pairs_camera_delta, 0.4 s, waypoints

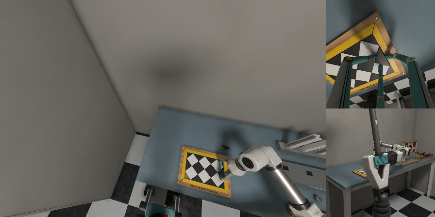R 363 399 728, -7 63 77, 31 75 -58, 30, tips 0 -21 199, 19 11 199, -18 11 199. Base. Camera 861, -1 -56 -83

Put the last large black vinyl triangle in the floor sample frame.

position x=+1 y=-2 z=+0 grip=+1 thumb thumb_x=+0 thumb_y=-1 thumb_z=+0 index index_x=+1 index_y=+0 index_z=+0 middle middle_x=-1 middle_y=+0 middle_z=+0 | base forward=+0 left=+0 turn_left=+0.0
